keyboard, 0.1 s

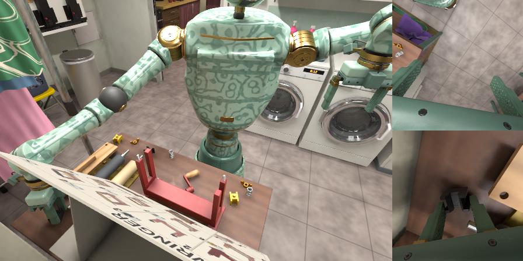R -415 595 312, 3 98 -22, -16 22 96, 38. L 434 308 486, 0 100 0, 99 0 -11, 110. Base. Camera 619, 1 64 77, 100 -1 0

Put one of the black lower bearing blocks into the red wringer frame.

R> d3 r14 w4 i1 q4 x38
